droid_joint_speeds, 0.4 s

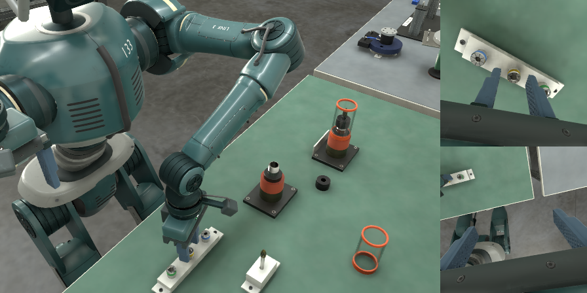R joints 146 72 -101 129 -49 111 -118, 257 -282 343, 0 0 -100, 0 -100 0, 110. L joints 102 3 -116 106 -85 63 -64, 338 -38 50, 1 1 -100, 29 -96 0, 38. Torso joints 414. Base. Camera 707 -419 767, -46 61 -65, 80 60 0

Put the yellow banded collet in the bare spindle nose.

[0.00, 0.00, 0.00, 0.00, 0.00, 0.00, 0.00, 0.00, -0.03, -0.02, -0.03, -0.02, -0.04, -0.02, 0.01, 0.66, 0.000, 0.000, 0.000, 0.000]
